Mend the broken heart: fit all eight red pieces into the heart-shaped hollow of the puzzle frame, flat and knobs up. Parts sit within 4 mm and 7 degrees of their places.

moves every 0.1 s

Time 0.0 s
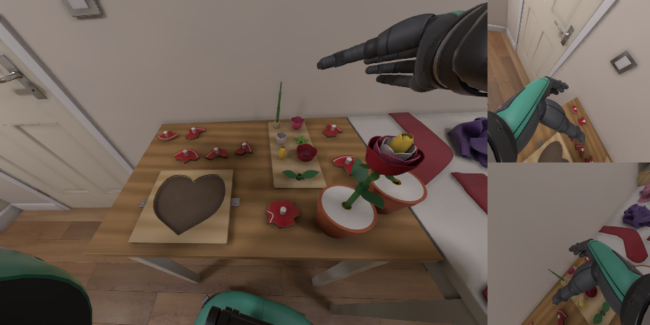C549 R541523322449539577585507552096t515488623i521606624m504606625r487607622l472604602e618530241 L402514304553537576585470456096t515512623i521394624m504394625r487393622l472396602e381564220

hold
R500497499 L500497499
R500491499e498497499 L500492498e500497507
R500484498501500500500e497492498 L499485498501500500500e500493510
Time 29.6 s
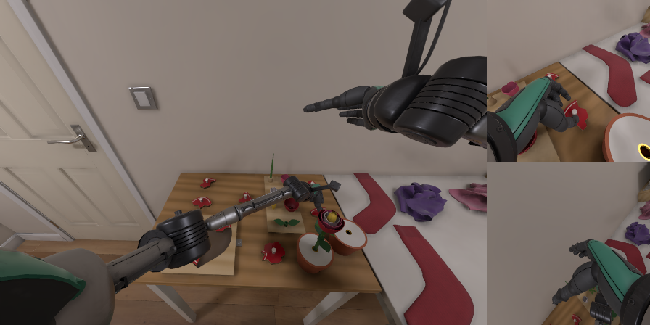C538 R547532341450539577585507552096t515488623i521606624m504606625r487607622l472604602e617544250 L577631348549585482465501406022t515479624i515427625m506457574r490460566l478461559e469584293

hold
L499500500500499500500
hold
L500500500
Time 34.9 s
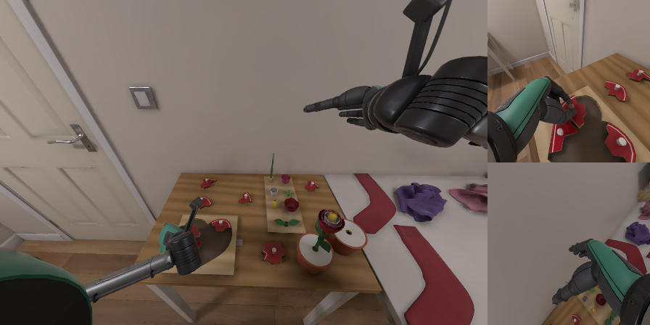C538 R547532341450539577585507552096t515488623i521606624m504606625r487607622l472604602e617544250 L451628321512585552598499479001t515464625i515439626m506456567r490459559l479460554e395587253

L491515498500496501500e503506488
L497508500
hold
L500500500
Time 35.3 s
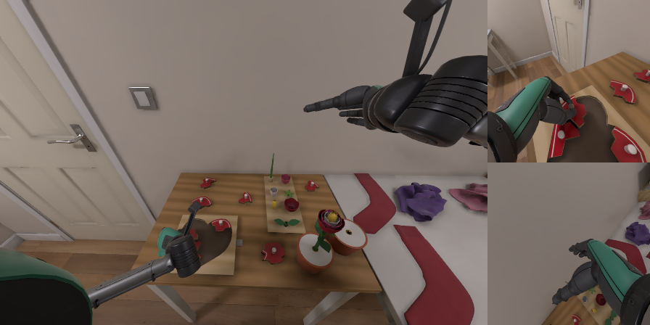C538 R547532341450539577585507552096t515488623i521606624m504606625r487607622l472604602e617544250 L449631321511585552598499481001t515464625i515439626m506456567r490459559l479460554e395588250

hold
hold
L503500499500499502500
L505500498500499503500e511511497
L504501499e510510493
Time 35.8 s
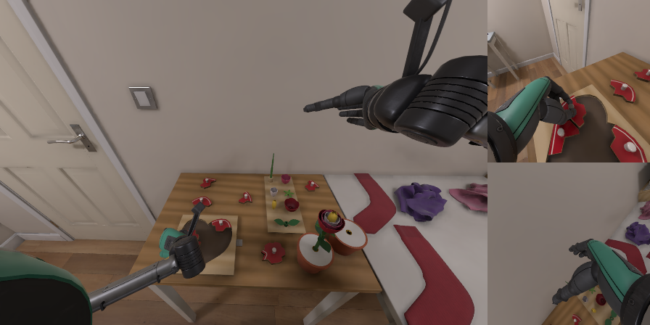C538 R547532341450539577585507552096t515488623i521606624m504606625r487607622l472604602e617544250 L450631321508585552598502482001t515464625i515439626m506456567r490459559l479460554e398590249

L501502499500500501500e506507492
L500503499e505505493
L500504500e505505493
L500503501e505504493
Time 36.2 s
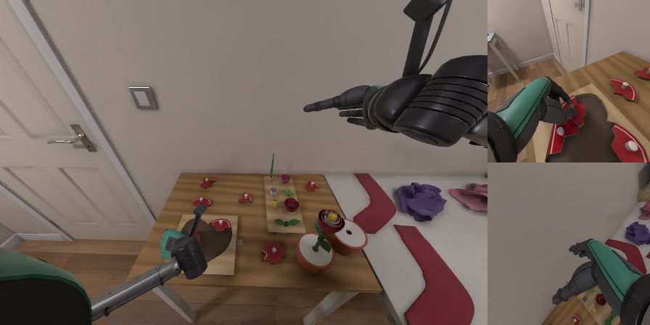C538 R547532341450539577585507552096t515488623i521606624m504606625r487607622l472604602e617544250 L450633321508585552598502482001t515464625i515439626m506456567r490459559l479460554e400593246

L500503500e504504493
L500502499e503502495
hold
hold
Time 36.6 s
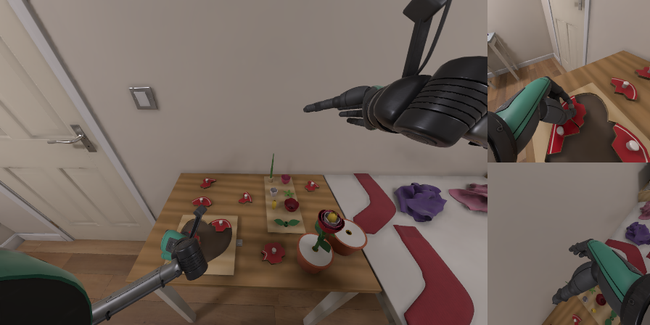C538 R547532341450539577585507552096t515488623i521606624m504606625r487607622l472604602e617544250 L450634321508585552598502482001t515464625i515439626m506456567r490459559l479460554e401594244

hold
L500501499500499500500
L500502499500498501500e506506494
L501503499e508507491
L501504499e506505492
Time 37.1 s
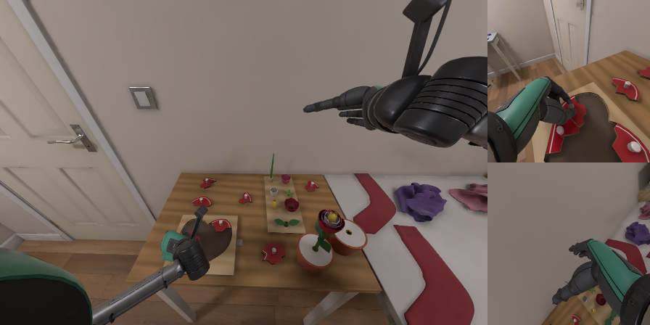C538 R547532341450539577585507552096t515488623i521606624m504606625r487607622l472604602e617544250 L450635320506585552599503483001t515464625i515439626m506456567r490459559l479460554e403596242

Le502502495
hold
Lt500494498i501507497
hold
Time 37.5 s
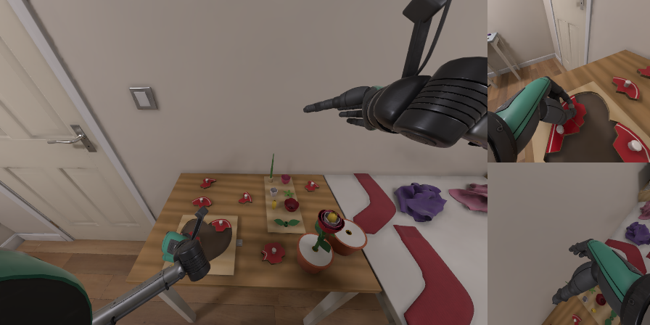C538 R547532341450539577585507552096t515488623i521606624m504606625r487607622l472604602e617544250 L450635320506585552599503483001t516464625i516439626m506456567r490459559l479460554e404596241

Lt500495498i501506498
Lt500498500i500502500
L500501500t500501500i500499501
Lt500501500i500499500
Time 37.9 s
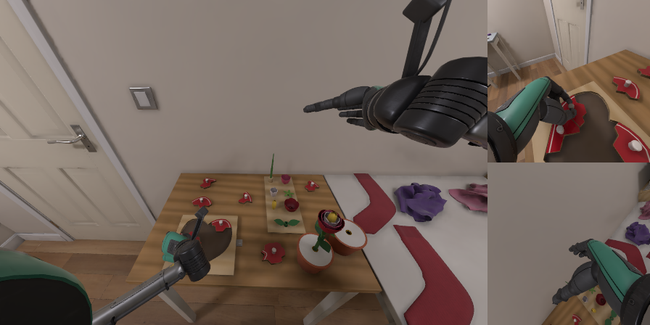C538 R547532341450539577585507552096t515488623i521606624m504606625r487607622l472604602e617544250 L450636320506585552599503483003t516465625i515438626m506456567r490459559l479460554e404596241

Lt500502500i500498500
Lt500502500i499498500
Lt500506500i499495500m500500501r500500501l500500501
Lt500507500m500501503r500502503l500501502
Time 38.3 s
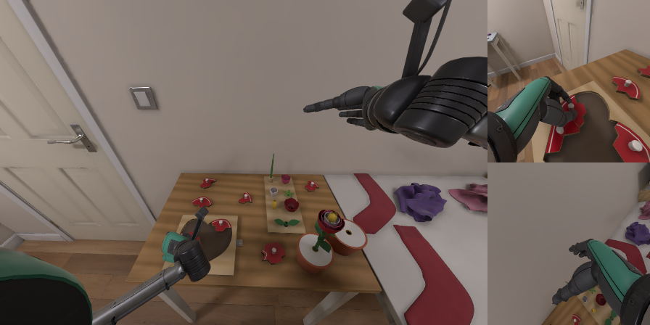C538 R547532341450539577585507552096t515488623i521606624m504606625r487607622l472604602e617544250 L450636320506585552599503483009t515469625i515435626m506456567r490459560l478460554e404597241

Lm500502504r500502503l500501504
Lm500501504r500502503l500501504
Lt500499500i500502500r500500502
L500495500t500504499i500497499m500500502r500500502
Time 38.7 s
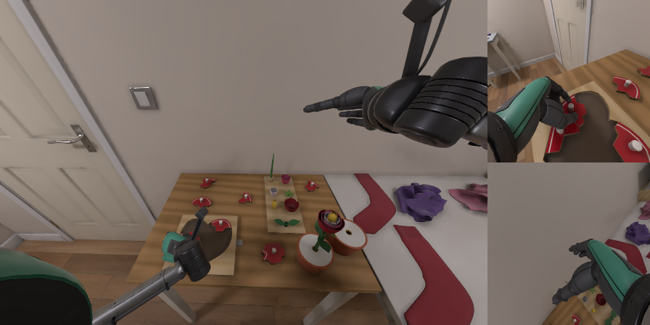C538 R547532341450539577585507552096t515488623i521606624m504606625r487607622l472604602e617544250 L450636320506585552599503483012t515473625i515433626m506458571r490461563l478461558e404597241

L500487500t500507499i500494499m500499502r500500502l501500501
L505482505501501500500r500500502
L513482513502503499500m500499501
L523487522503505499500m500499501r500499501
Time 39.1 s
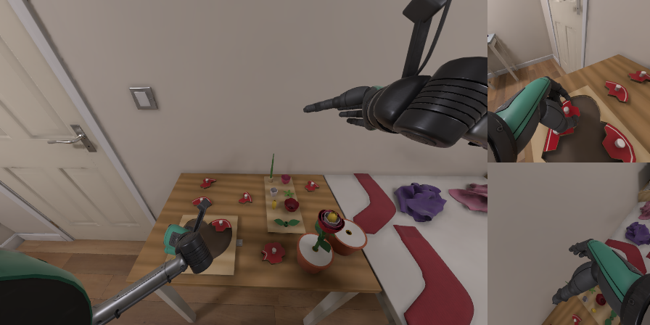C538 R547532341450539577585507552096t515488623i521606624m504606625r487607622l472604602e617544250 L454629324508584553598503481022t515479624i515427625m506457573r490461565l479461559e406598244

L531494530504506498500
L535499534504507498500e524511526
L536500534504508498500e523509527
L536500534505508498500e524507524
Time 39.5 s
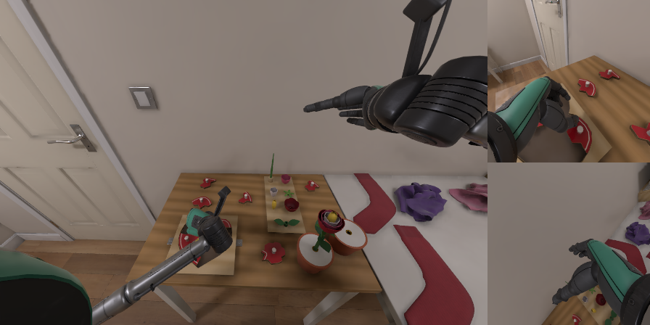C538 R547532341450539577585507552096t515488623i521606624m504606625r487607622l472604602e617544250 L469627338516581557596502471023t515480624i515427625m506456574r491460566l479461559e416602254

L537501535505508497500e525505523
L537500535504508497500e525503523
L536501534504508497500e525502522
L536501535504508497500e524500521
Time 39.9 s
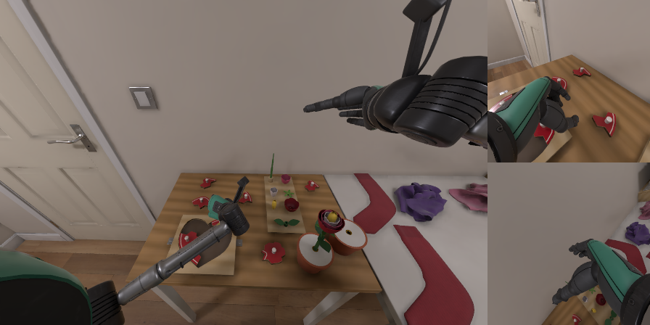C538 R547532341450539577585507552096t515488623i521606624m504606625r487607622l472604602e617544250 L485628353525576560592501460023t515480624i515427625m506456574r491460566l479461559e427604264

L536501535504508496500e525498522
L533502532504507496500e523497519
L528505527503506497500e520497516
L521507519502505498500
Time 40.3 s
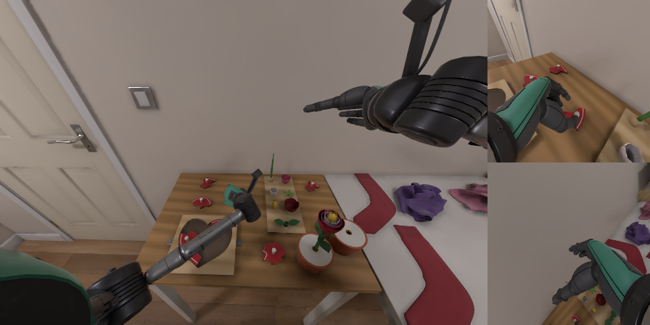C538 R547532341450539577585507552096t515488623i521606624m504606625r487607622l472604602e617544250 L499629366534572561588499452023t515480624i515427625m506456574r491460566l479461559e437603272

L512510511
L505509505501501499500
hold
hold
